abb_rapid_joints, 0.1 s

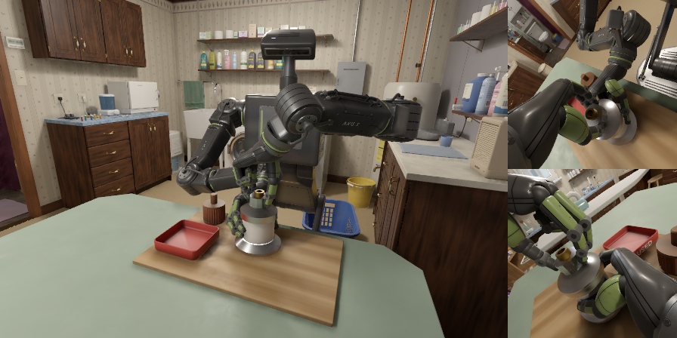R joints 48 9 -75 110 -19 -92 147, 508 75 52, 68 60 -42, 67 -75 0, 63, tips 16 8 124, 24 86 125, 6 87 125, -10 43 56, -22 41 51. L joints 97 25 -89 65 130 -87 -76, 510 75 125, 1 1 -100, 46 89 1, 33, tips 15 -22 124, 24 -70 126, 6 -70 125, -10 -42 56, -22 -41 51. Torso joints 315. Base. Camera 1017 256 355, -89 -34 -29, -36 93 2
T_ROB_R: MoveAbsJ [47.7,9.4,-75.3,109.5,-19.5,-92.3,146.8], vmax, fine, tool0;
T_ROB_R: g_MoveTo 62.9;
T_ROB_R: Set_thumb [15.7,8.5,124.3];
T_ROB_R: Set_index [23.7,85.7,125.2];
T_ROB_R: Set_middle [6.3,87.1,125.3];
T_ROB_R: Set_ring [-9.9,42.9,55.9];
T_ROB_R: Set_little [-22.0,41.3,50.9];
T_ROB_L: MoveAbsJ [97.1,24.7,-89.3,65.1,129.6,-86.9,-75.8], vmax, fine, tool0;
T_ROB_L: g_MoveTo 33.5;
T_ROB_L: Set_thumb [15.5,-21.5,124.2];
T_ROB_L: Set_index [24.3,-70.1,125.6];
T_ROB_L: Set_middle [6.3,-69.9,125.1];
T_ROB_L: Set_ring [-9.9,-42.3,56.1];
T_ROB_L: Set_little [-21.7,-41.5,50.9];
Set_torso [315.4];
Set_base [0.0,0.0,0.0];

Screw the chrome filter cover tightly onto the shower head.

T_ROB_R: MoveAbsJ [47.6,9.5,-75.3,109.4,-19.4,-92.0,147.1], vmax, fine, tool0;
T_ROB_R: g_MoveTo 48.2;
T_ROB_R: Set_thumb [20.6,66.5,103.2];
T_ROB_R: Set_index [20.8,53.9,118.3];
T_ROB_R: Set_middle [5.6,56.3,117.8];
T_ROB_R: Set_ring [-10.0,43.1,55.8];
T_ROB_R: Set_little [-21.6,41.4,50.8];
T_ROB_L: MoveAbsJ [96.2,13.2,-88.4,47.9,127.9,-106.9,-101.4], vmax, fine, tool0;
T_ROB_L: g_MoveTo 18.6;
T_ROB_L: Set_thumb [17.6,-49.9,115.4];
T_ROB_L: Set_index [22.0,-54.3,121.5];
T_ROB_L: Set_middle [5.9,-55.3,120.1];
T_ROB_L: Set_ring [-10.0,-42.5,55.8];
T_ROB_L: Set_little [-21.3,-41.5,51.6];
